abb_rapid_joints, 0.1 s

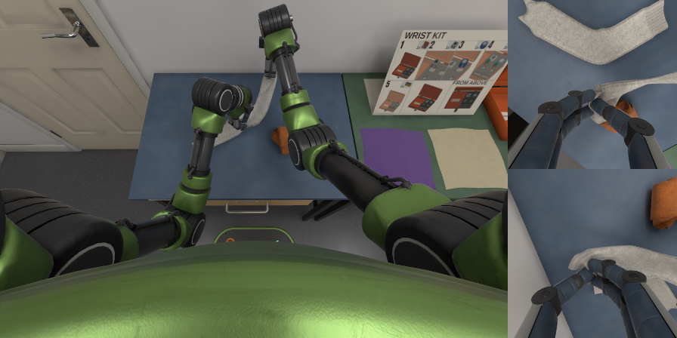R joints -16 40 73 -14 -78 -159, 719 -60 262, -5 0 -100, -99 11 5, 0, tips 0 -7 146, 12 3 147, -12 2 147. L joints -20 7 123 14 -86 164, 503 39 263, 8 -5 -100, 76 -64 9, 0, tips 0 8 146, 12 -4 147, -12 -4 146. Torso joints 596. Base. Head 0 69. Camera 91 3 895, 36 0 -93, 0 -100 0
T_ROB_R: MoveAbsJ [-16.0,39.9,72.6,-13.8,-77.8,-158.7], vmax, fine, tool0;
T_ROB_R: g_MoveTo 0.0;
T_ROB_R: Set_thumb [0.0,-6.5,145.7];
T_ROB_R: Set_index [11.5,2.8,146.8];
T_ROB_R: Set_middle [-11.5,2.1,147.1];
T_ROB_L: MoveAbsJ [-20.0,7.1,122.8,13.8,-86.4,164.2], vmax, fine, tool0;
T_ROB_L: g_MoveTo 0.0;
T_ROB_L: Set_thumb [0.0,7.8,145.7];
T_ROB_L: Set_index [11.5,-3.9,147.3];
T_ROB_L: Set_middle [-11.5,-3.7,146.5];
Set_torso [596.4];
Set_base [0.0,0.0,0.0];
Set_head [0.0,68.7];

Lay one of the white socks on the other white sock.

T_ROB_R: MoveAbsJ [-15.8,39.8,72.9,-13.6,-77.9,-158.9], vmax, fine, tool0;
T_ROB_R: Set_thumb [0.0,27.6,121.7];
T_ROB_R: Set_index [11.5,-24.5,130.0];
T_ROB_R: Set_middle [-11.5,-25.9,129.3];
T_ROB_L: MoveAbsJ [-20.3,7.2,122.7,13.5,-86.4,164.3], vmax, fine, tool0;
T_ROB_L: Set_thumb [0.0,-26.2,122.7];
T_ROB_L: Set_index [11.5,24.0,129.6];
T_ROB_L: Set_middle [-11.5,22.3,130.5];
Set_base [3.3,44.0,-0.1];
